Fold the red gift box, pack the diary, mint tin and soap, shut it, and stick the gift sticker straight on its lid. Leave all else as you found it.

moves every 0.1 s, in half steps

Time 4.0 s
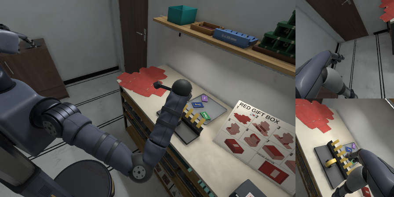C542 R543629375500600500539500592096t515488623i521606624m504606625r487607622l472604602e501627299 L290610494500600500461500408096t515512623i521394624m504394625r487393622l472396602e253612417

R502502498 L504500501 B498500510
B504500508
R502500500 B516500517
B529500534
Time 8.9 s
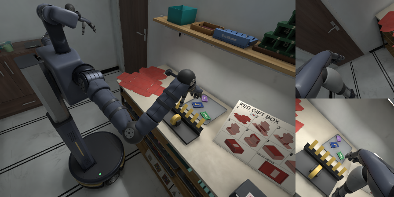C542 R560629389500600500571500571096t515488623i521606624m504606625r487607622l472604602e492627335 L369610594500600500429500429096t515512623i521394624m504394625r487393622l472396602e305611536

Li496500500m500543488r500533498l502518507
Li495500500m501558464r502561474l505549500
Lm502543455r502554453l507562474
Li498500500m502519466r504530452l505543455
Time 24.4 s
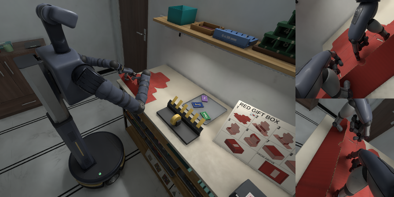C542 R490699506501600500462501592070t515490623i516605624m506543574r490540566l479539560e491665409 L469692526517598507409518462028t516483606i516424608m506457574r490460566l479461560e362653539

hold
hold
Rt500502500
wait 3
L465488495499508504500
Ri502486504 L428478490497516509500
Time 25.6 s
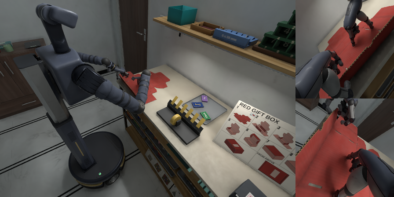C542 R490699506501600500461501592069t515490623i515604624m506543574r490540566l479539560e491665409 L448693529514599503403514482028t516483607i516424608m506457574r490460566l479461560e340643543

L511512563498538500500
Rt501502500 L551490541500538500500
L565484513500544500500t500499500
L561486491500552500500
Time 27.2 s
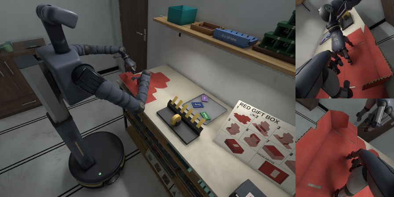C542 R490699507501600500461501592068t515491623i515604624m506543574r490540566l479539560e491665409 L470681537511599491425514565027t516482606i516424608m506457574r490460566l479461560e372633548

L564520602500484500500e578494482
L559530596502484500500e585496475
L536556582502488500500
L514584565
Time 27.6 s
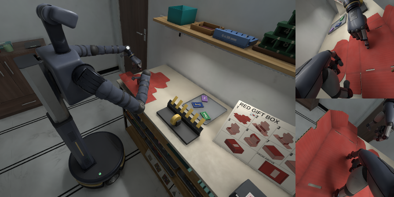C542 R490699507501600500461501592068t516491623i516604624m506543574r490540566l479539560e491665409 L481687556512599491419515557027t516482606i516424608m506457574r490460566l479461560e389632543

L498576539
L498538514502498502500
L501510504
hold
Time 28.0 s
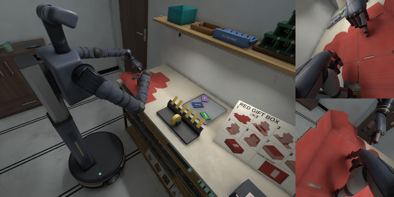C542 R490699507501600500461501592068t516491623i516604624m506543574r490540566l479539560e491665409 L481697561511599491418514556027t516482606i516424608m506457574r490460566l479461560e395635539

hold
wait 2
Ri502487503
L502504502
hold
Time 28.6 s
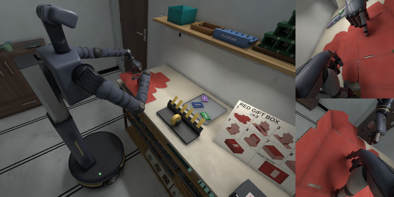C542 R490699507501600500461501592068t516491623i516604624m506543574r490540566l479539560e491665409 L481697561511599492418514556027t516482606i516424608m506457574r490460566l479461560e396635538

hold
hold
hold
hold
hold
hold
hold
hold
hold
Ri502487503
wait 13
Ri501487504 L503518504500490500500
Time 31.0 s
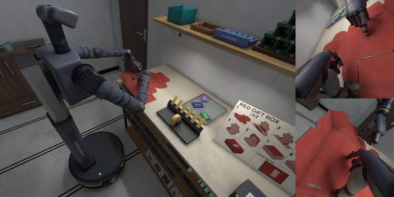C542 R490699507501600500461501592068t516491623i515604624m506543574r490540566l479539560e491665409 L481697562511599492418514555027t516482606i516424608m506457574r490460566l479461560e396635538

L505534505500482500500
L505534503500486500500
Ri502487503 L506520499
L507512493
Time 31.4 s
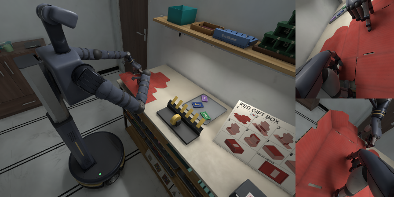C542 R490699506501600499461501592067t515491623i515604624m506543574r490540566l479539560e491665409 L482703562512599493414514549027t516482606i516424608m506457574r490460566l479461560e395638537

Ri502488503 L509506491
L507504491t501500500
hold
Lt502500500
Lt503500500
hold
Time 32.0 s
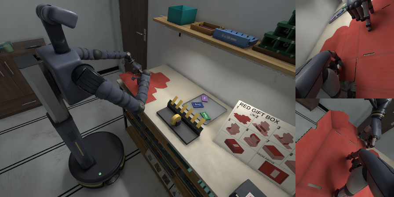C542 R490699506501600500461501592067t516491623i515603624m506543574r490540566l479539560e491665409 L482703561512599494414513549028t515483607i516424608m506457574r490460566l479461560e395638537

hold
Ri503488503 Lt503499500
Lt504499500
hold
L505502495
L505496493
L505490493
L507486491
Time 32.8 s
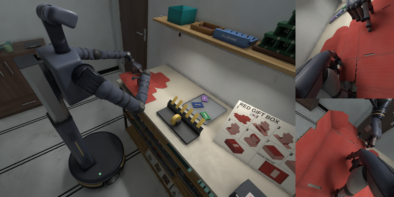C542 R490699507501600500461500592067t516491623i516603625m506543574r490540566l479539560e491665409 L482702561512599494414513549028t515483607i516424608m506457574r490460566l479461560e394638538

L509482491t503498499
L508480489
Rt501501500 L507478491t500500499
L507476491t498501500
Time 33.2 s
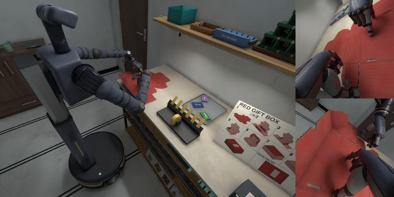C542 R490699506501600500461500592066t516492623i516603625m506543574r490540566l479539560e491665409 L483698559512599493414514549027t518482606i516424608m506457574r490460566l479461560e392637540

L510474488
Rt501500500 L512476486e495486509
Ri501489503 L514478484e495486507
L513480482e497490507
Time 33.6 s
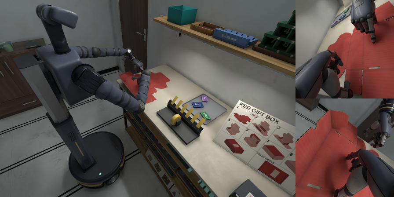C542 R490699506501600500461500592066t517492623i516603625m506543574r490540566l479539560e491665409 L486692556512599493414514549028t516483606i516424608m506457574r490460566l479461560e391634541

L513486480e498494502
Ri501489502 L513488480
Ri501490502 L517490479
L517494479500496500500
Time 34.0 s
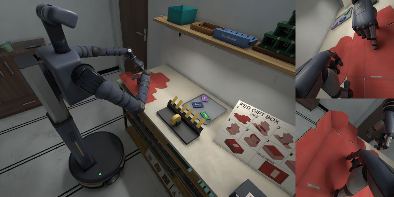C542 R490699506501600500461500592067t517491623i515602625m506543574r490540566l479539560e491665409 L488689551512599493414514549028t516483606i516424608m506457574r490460566l479461560e391633542

L517500479500492500500
L517506481500490500500
Ri502489503 L519510477498488500500
L522514472500488500500
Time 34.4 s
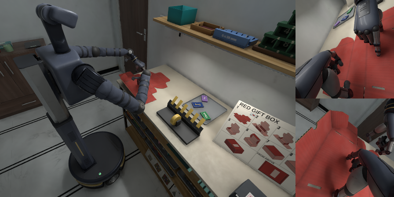C542 R490699506501600500461500592067t517491623i515603624m506543574r490540566l479539560e491665409 L491689547512599494411514544028t516483606i516424608m506457574r490460566l479461560e391634541

L524520472500486500500
L524522470500486500500
Rt502500500 L522526472500486500500
L521530475500486500500e507502495
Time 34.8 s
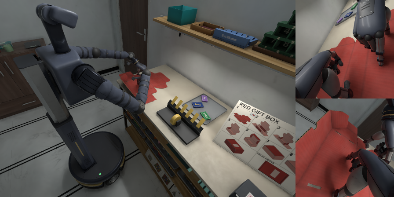C542 R490699506501600500461500592067t517491623i515602625m506543574r490540566l479539560e491665409 L496693540513599496407514533028t516483606i516424608m506457574r490460566l479461560e392636540

L507512491500496500500
L485468522500520500500
L461434536502536500500
L440420521507540503500
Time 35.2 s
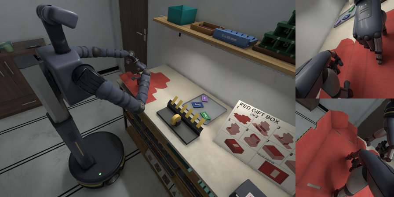C542 R490699506501600500461500592067t517491623i516602625m506543574r490540566l479539560e491665409 L494689542513599495411513543028t516483606i516424608m506457574r490460566l479461560e391633542

L422428493513540508500
L408446465520540511500e431460537
L415470460520532509500e438466529
L454488476511518506500
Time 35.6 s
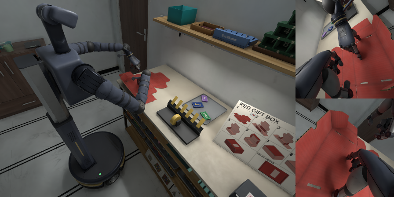C542 R490699506501600500461500592067t517491623i516602625m506543574r490540566l479539560e491665409 L476677538507600506425502566028t516483606i516424608m506457574r490460566l479461560e378625549

hold
L502502500
hold
hold
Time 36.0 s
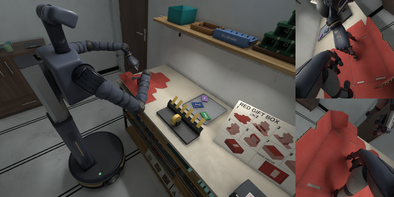C542 R490699506501600500461500592067t518491623i516602625m506543574r490540566l479539560e491665409 L474676537506600506427500568028t516483606i516424608m506457574r490460566l479461560e377624549

Ri501489503
L502502502
Ri501489502
Ri501490502
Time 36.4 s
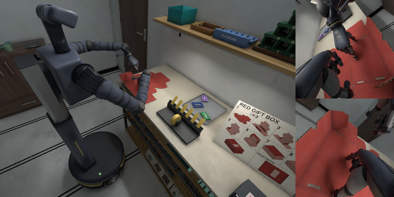C542 R490699506501600500461500592066t518491623i515602625m506543574r490540566l479539560e491665409 L474676537506600506426500568028t516483606i516424608m506457574r490460566l479461560e377624549

Rt500501500i501491502
Ri501491502
hold
Ri501490502
Ri501489503
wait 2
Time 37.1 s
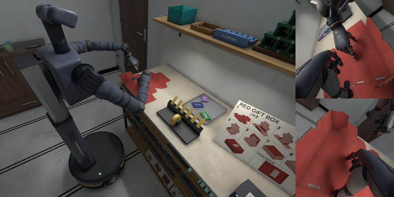C542 R490699506501600500461500592067t518491623i515603625m506543574r490540566l479539560e491665409 L474676537506600506426500568028t516483606i516424608m506457574r490460566l479461560e377624549

hold
hold
Ri502489502
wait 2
Rt499500500i502489503
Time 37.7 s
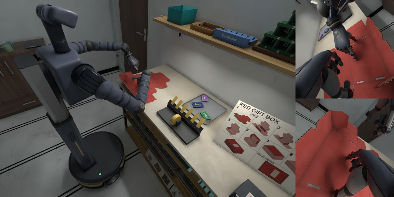C542 R490699506501600500461500592067t518491623i515603624m506543574r490540566l479539560e491665409 L474676537506600506426500568028t516483606i516424608m506457574r490460566l479461560e377624549

hold
Li500499500
Lt501502505i500495507m500500506
Lt502510514i502485516m499496525
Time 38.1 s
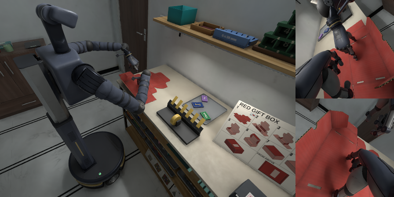C542 R490699506501600500461500592067t517491623i515602625m506543574r490540566l479539560e491665409 L474676537506600506426500568031t517484610i516420613m506457578r490460566l479461560e377624549

Rt499501500 Lt499521516i503477515m499471544
Lt497525510i506481508m500448541
Lt500518504i506491502m501448524
Lt500509500i504497500m502464506
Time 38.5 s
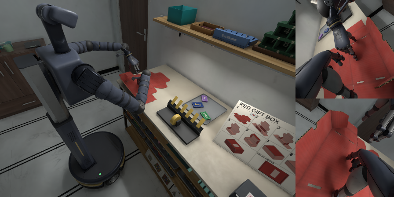C542 R490699506501600500461500592067t517491623i515603625m506543574r490540566l479539560e491665409 L474676537506600506426500568094t516510624i522398625m506405626r490460566l479461560e377624549

Lt500503499i502496499m501483500
hold
hold
hold
Rt499501500
